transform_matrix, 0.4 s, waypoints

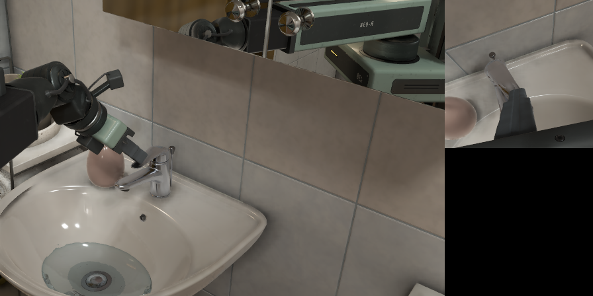R 717 -386 982, 41 -56 -72, -80 -59 0, 0. Camera -234 -350 1513, 86 -18 -47, -17 -98 7
matrix: 0.431 -0.804 0.409 0.717 -0.578 -0.595 -0.559 -0.386 0.693 0.005 -0.721 0.982; gripper: 0.000

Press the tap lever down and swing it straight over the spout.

matrix: 0.447 -0.787 0.426 0.732 -0.572 -0.617 -0.540 -0.368 0.688 -0.002 -0.726 0.980
